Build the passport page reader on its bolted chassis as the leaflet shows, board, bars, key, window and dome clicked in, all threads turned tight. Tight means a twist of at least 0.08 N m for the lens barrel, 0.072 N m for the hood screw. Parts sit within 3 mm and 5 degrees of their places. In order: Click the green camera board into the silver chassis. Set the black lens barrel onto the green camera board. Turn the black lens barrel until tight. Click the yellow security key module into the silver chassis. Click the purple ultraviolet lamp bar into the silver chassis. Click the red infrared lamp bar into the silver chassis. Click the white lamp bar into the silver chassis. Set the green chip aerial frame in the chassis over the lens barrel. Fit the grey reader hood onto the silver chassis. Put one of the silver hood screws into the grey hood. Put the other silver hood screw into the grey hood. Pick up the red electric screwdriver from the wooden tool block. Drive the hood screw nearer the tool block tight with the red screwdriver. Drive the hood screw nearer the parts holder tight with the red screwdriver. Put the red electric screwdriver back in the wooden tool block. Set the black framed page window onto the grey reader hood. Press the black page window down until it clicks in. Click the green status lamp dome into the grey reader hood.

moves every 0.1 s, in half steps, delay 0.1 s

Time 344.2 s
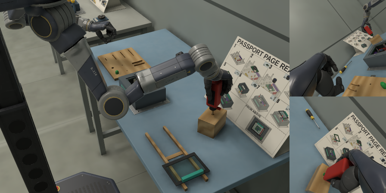C536 R553673487503600501565497576036t513521624i521571626m504572626r487559620l472565609e467647444 L448678615564574479429567523007t518469606i518437608m506457574r490459566l479461560e339633593

hold
R498500499t502529492i499482495m501489497r500498500
Rt500510498i500494499m500496499r500499500
Rt500499500i500501500m500501500r500501500l500501500
Rt500498500i500502500m499502500r500503500l500503500
Rt500498500i500503500m500503500r500504500l500504500
Rt500497500i500504500m500504500r500505500l500505500
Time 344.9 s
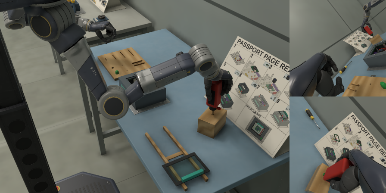C536 R553673487503600501565498576042t513518624i521574626m504575627r487561620l472568609e467647444 L448678615564574479429567523007t518469606i518437608m506457574r490459566l479461560e339633593

Rt501491500i500510499m500511499r499521501l500515500
Rt501490500i500511499m500511499r500524502l500518500
Rt501493500m500506499r501519501
Ri500503500r501507500l501506499
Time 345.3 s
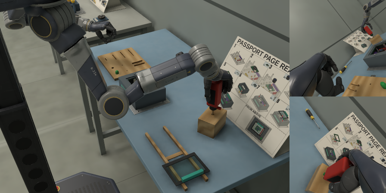C536 R553673487503600501565498576062t514508624i521585625m504586626r487585622l472586610e467647444 L448678615564574479429567523007t518469606i518437608m506457574r490459566l479461560e339633593

Rt501500500
Rr500499500
R498494499
R498474499
R499450497
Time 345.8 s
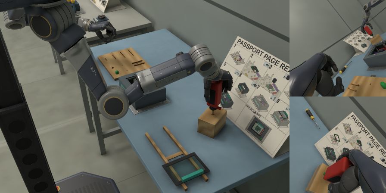C536 R553672487503600501565498576063t515508624i521586626m504586626r487586621l473588609e468647444 L448678615564574479429567523007t518469606i518437608m506457574r490459566l479461560e339633593

R499428497
R497416498
R497422498e531472486
R498438499
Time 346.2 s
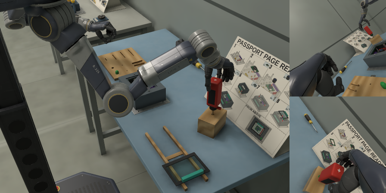C536 R553657487503600501565497576063t515508624i521586626m504586626r487586621l473588609e474642442 L448678615564574479430567523007t518469606i518437608m506457574r490459566l479461560e339633593

R498466499
R498488499
hold
hold
